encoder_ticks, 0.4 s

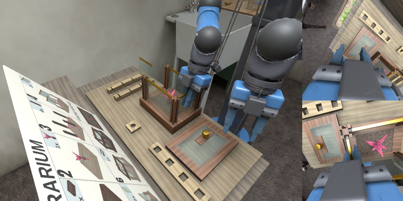R joints -35 -1 95 -9 -83 38, 421 -19 121, 25 -1 -97, -5 -100 0, 9. L joints -8 -1 107 -6 -97 30, 464 185 188, 18 8 -98, 40 -92 0, 51. Torso joints 831. Base. Camera 809 249 540, -48 -57 -67, -76 65 -2
1650,2032,3134,1947,1109,2483,9,1958,2041,3269,1982,943,2391,51,831,0,0,2048

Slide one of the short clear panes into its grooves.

1650,2032,3134,1946,1110,2484,35,1958,2041,3269,1982,943,2391,51,831,0,0,2048
